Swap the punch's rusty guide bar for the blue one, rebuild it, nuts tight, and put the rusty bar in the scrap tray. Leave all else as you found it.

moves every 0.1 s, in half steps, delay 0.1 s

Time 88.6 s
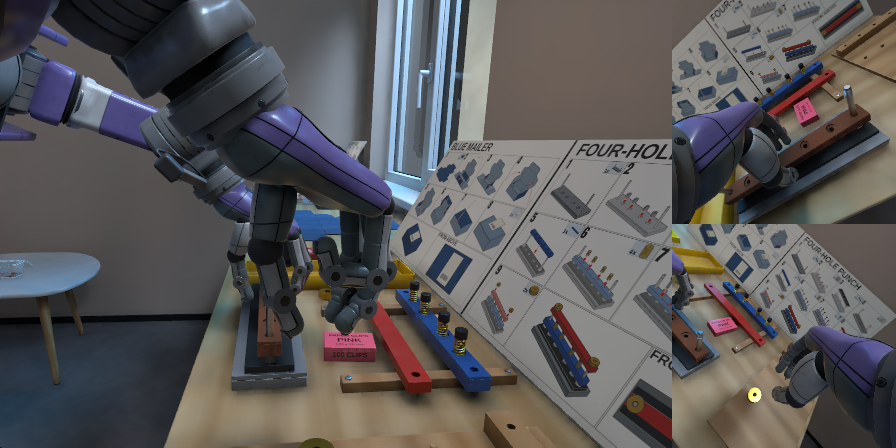C511 R498527323500600500590500544020t515529624i524564625m507565625r490540566e432487251 L481546383500600500401500485036t515479624i524428625m506428625r490460566e442504454

hold
hold
Lt500498500i500502500m500503500
Lt500492500i500508500m500508500
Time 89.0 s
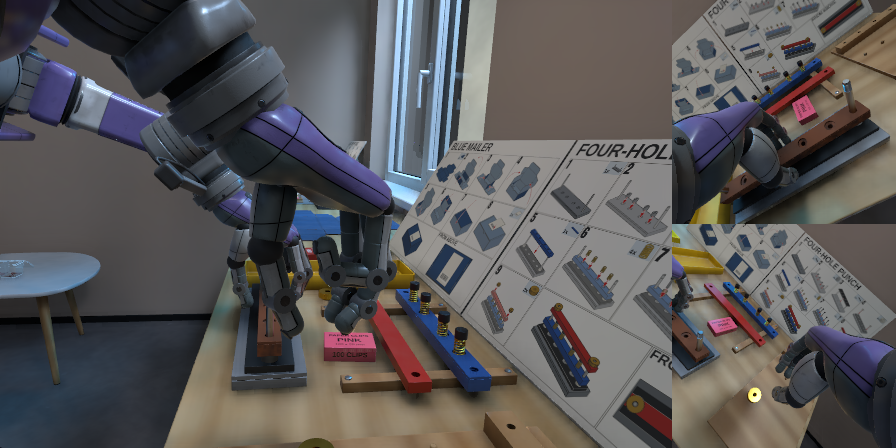C511 R498527323500600500590500544020t515529624i524564625m507565625r490540566e432487251 L480548383500600500401500485035t515478624i524428625m506428625r490460566e442505454

Lt500489500i500511500m500512500
Lt500495500i500506500m500501500
Lt501495498i499501499m500502498r500500499
Lt502485495i499505498m500507496r500500497
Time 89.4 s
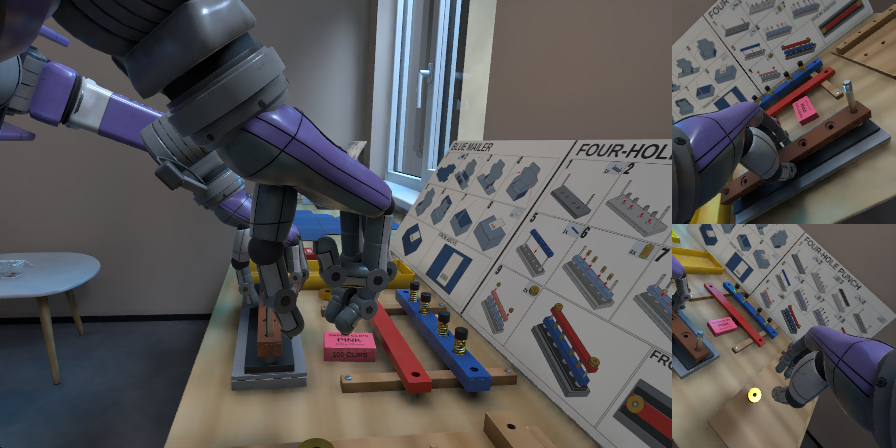C511 R498527323500600500590500544020t515529624i524564625m507564625r490540566e432487251 L481548383500600500401500485022t515472625i524435626m506434626r490460566e442505454

Lt503476491i498510496m500512495
Li498511496m499512495r500500497
Lt502476491i498513496m499514495r500500497
hold
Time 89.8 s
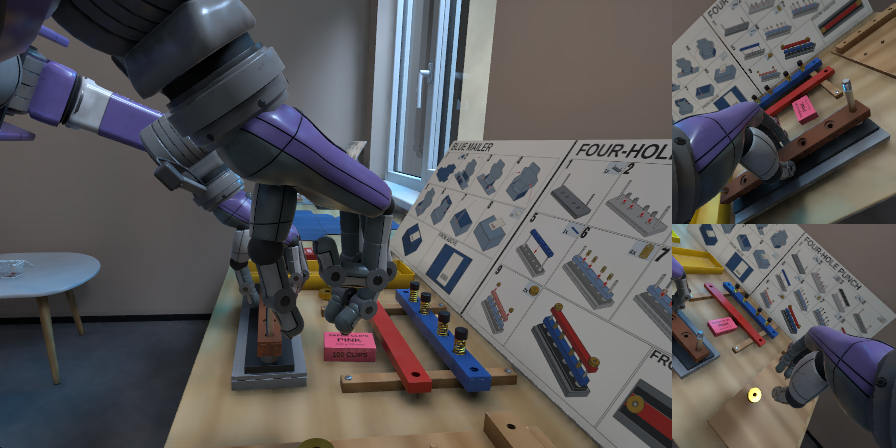C511 R498527323500600500590500544020t515529624i524564625m507564625r490540566e432487251 L480548383500600500401500485019t515469623i523435625m506435625r490459562e442505454

Lr500500497
hold
Lr500499497
hold
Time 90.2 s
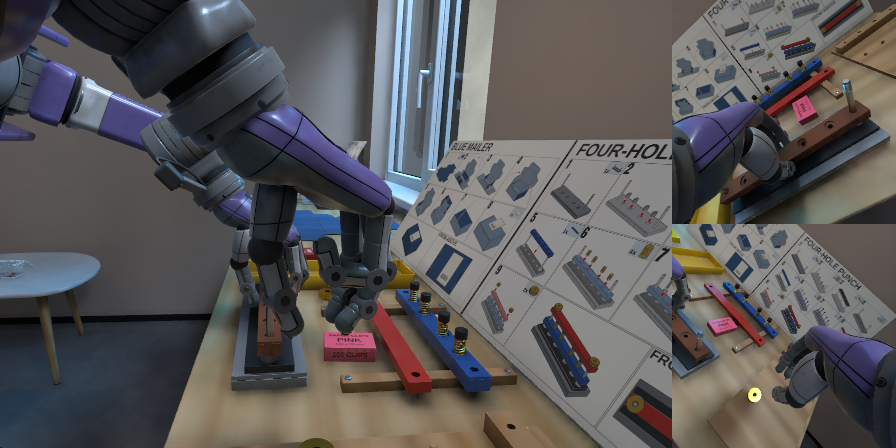C511 R498527323500600500590500544020t515529624i524564625m507564625r490540566e432487251 L481548383500600500401500485018t515469623i523436625m506436625r490459559e442505454

L502494499
L501490497r500499498
L499488498
L500488500
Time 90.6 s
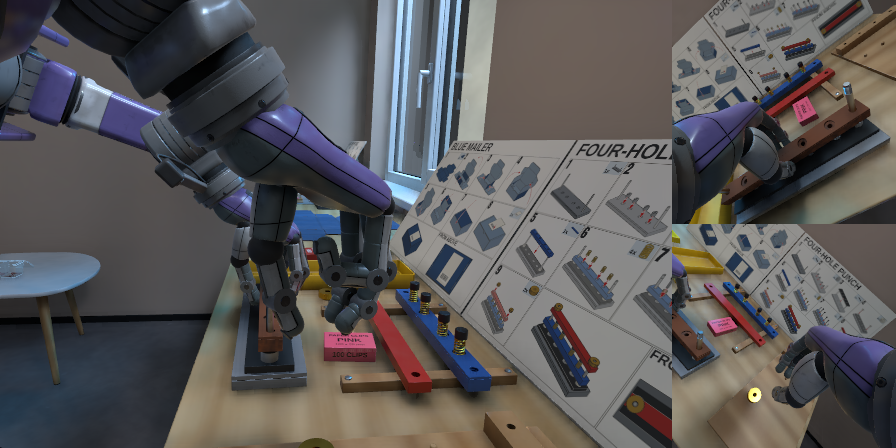C511 R498527323500600500590500544020t515529624i524564625m507565625r490540566e432487251 L481546383500600500401500485018t515469623i523436625m506436625r490458556e442505454

L500486500
L500486500
L500486500
L500486500e504488500
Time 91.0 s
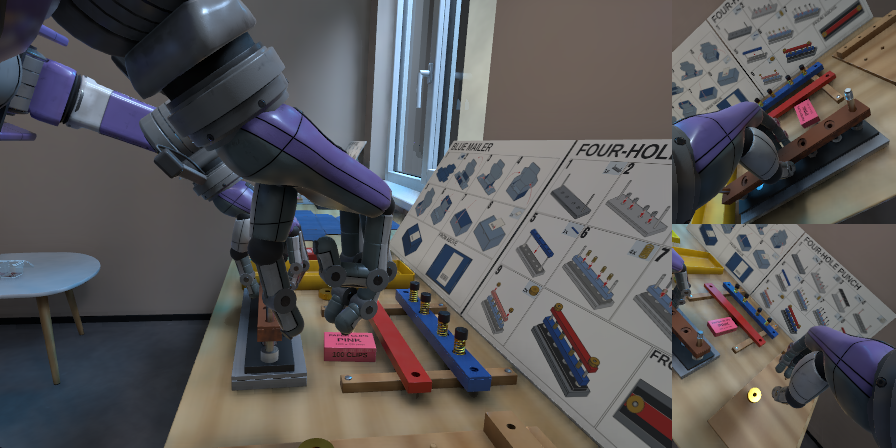C511 R498527323500600500590500544020t515529624i524564625m507564625r490540566e432487251 L481544383500600500401500485018t515469623i523436625m506436625r490458556e442504454

L500486500e504486500
L500486500
L500486500
L500488500
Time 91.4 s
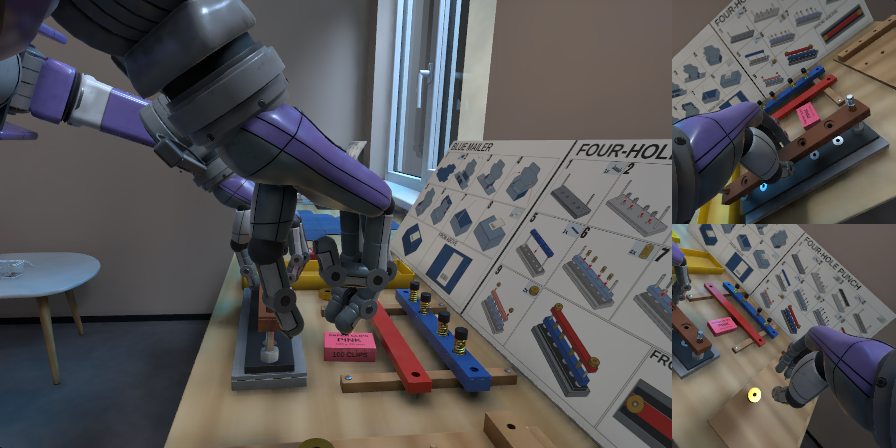C511 R498527323500600500590500544020t515529624i524564625m507564625r490540566e432487251 L481542383500600500401500485018t515469624i523436625m506436625r490458556e443502454

L499488498
L499486498
L500486500
L500486500
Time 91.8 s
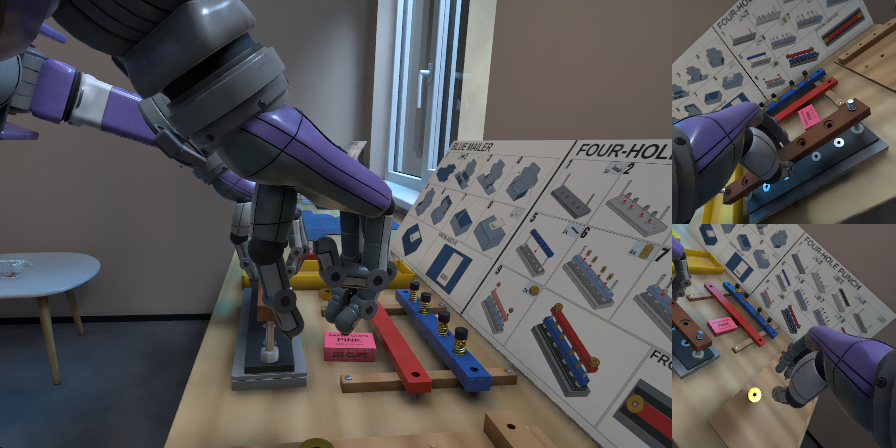C511 R498527323500600500590500544020t515529624i524564625m507564625r490540566e432487251 L481539383500600500401500485018t515469623i523436625m506436625r490458556e444501453

L500488500
L500488500
L500488500
L500486500
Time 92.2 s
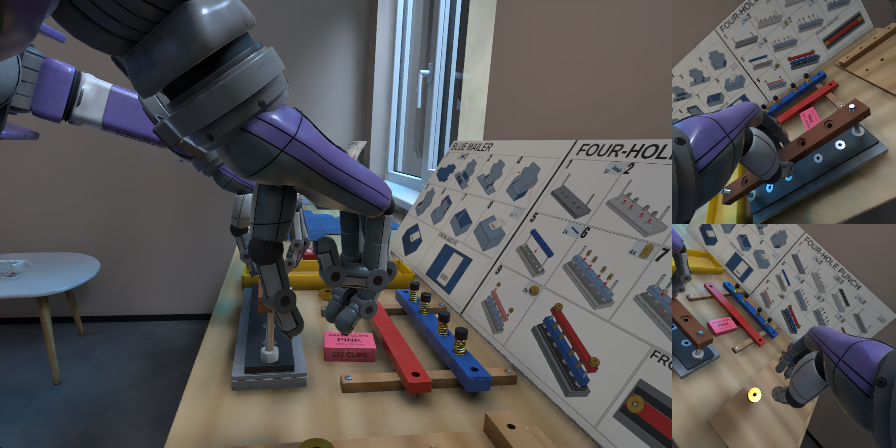C511 R498527323500600500590500544020t515529624i524564625m507565625r490540566e432487251 L481537383500600500401500485018t515469624i523436625m506436625r490458556e444500453

L500486500
L500488500
L500488500
L500488500
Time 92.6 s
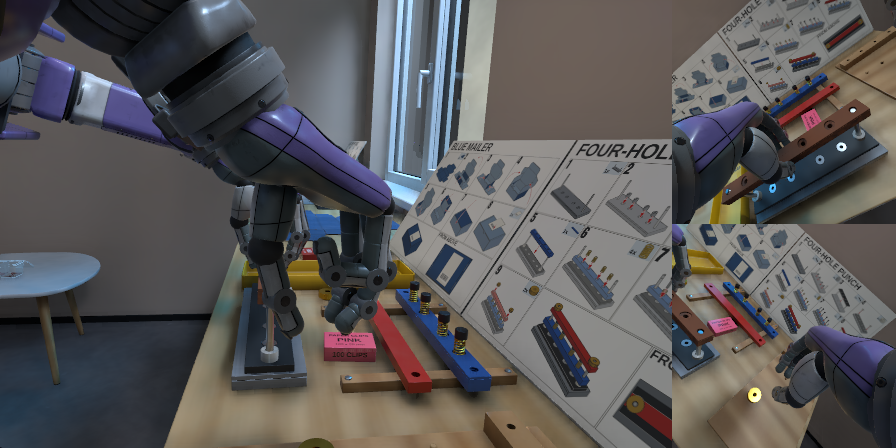C511 R498527323500600500590500544020t515529624i524564625m507564625r490540566e432487251 L481535383500600500401500485018t515469624i523436625m506436625r490458556e444499453

L500486500
L500486500
L500488500
L500488500
